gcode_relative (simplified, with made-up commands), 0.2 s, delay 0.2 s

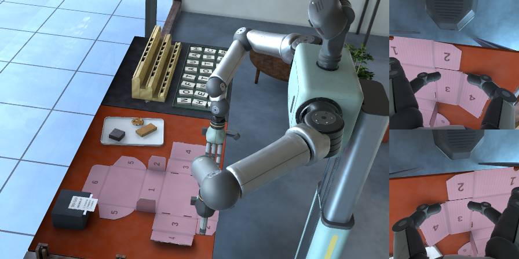R 359 -188 59, 1 14 -99, 0 99 14, 47, tips 0 -33 129, 23 103 129, 0 32 131, -23 103 129. L 362 169 58, 0 -14 -99, 0 99 -14, 47, tips 0 33 129, 23 -101 130, 0 -32 131, -23 -101 130. Base. Camera 367 1333 1344, 4 -80 -60, -99 -11 8

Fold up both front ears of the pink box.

T1 G91 G1 X-1.0 Y1.9 Z-10.2 A-0.2 B0.0 C0.1 S48.3
T2 G91 G1 X-0.7 Y-1.6 Z-10.0 A0.3 B0.1 C0.0 S47.4
